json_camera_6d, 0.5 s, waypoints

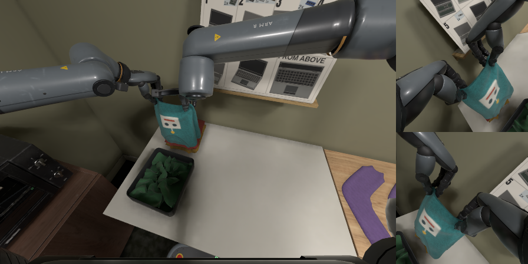R -43 -96 526, -8 52 85, -7 -85 51, 2, tips 20 35 124, 24 53 126, 6 52 125, -13 48 121. L -148 -119 541, 17 58 80, -61 70 -37, 2, tips 12 -35 124, 24 -52 125, 6 -54 127, -13 -48 121. Base. Head 0 49. Camera 640, 0 -66 -75
{"right": {"position": [-0.043, -0.096, 0.526], "rotation": [-0.995, 0.017, -0.102, -0.068, -0.855, 0.515], "gripper": 0.002, "thumb": [0.020, 0.035, 0.124], "index": [0.024, 0.053, 0.126], "middle": [0.006, 0.052, 0.125], "ring": [-0.013, 0.048, 0.121]}, "left": {"position": [-0.148, -0.119, 0.541], "rotation": [0.771, 0.428, -0.471, -0.614, 0.697, -0.371], "gripper": 0.002, "thumb": [0.012, -0.035, 0.124], "index": [0.024, -0.052, 0.125], "middle": [0.006, -0.054, 0.127], "ring": [-0.013, -0.048, 0.121]}, "base": [0.000, 0.000, 0.000], "head": [0.000, 0.849]}

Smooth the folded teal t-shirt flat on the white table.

{"right": {"position": [-0.050, -0.082, 0.549], "rotation": [-0.995, 0.041, -0.089, -0.077, -0.890, 0.449], "gripper": 0.000, "thumb": [0.022, 0.072, 0.105], "index": [0.022, 0.029, 0.115], "middle": [0.006, 0.041, 0.119], "ring": [-0.012, 0.048, 0.121]}, "left": {"position": [-0.155, -0.105, 0.562], "rotation": [0.770, 0.452, -0.450, -0.609, 0.730, -0.309], "gripper": 0.000, "thumb": [0.022, -0.072, 0.106], "index": [0.022, -0.028, 0.114], "middle": [0.006, -0.037, 0.118], "ring": [-0.013, -0.048, 0.121]}, "base": [0.000, 0.000, 0.000], "head": [0.001, 0.849]}
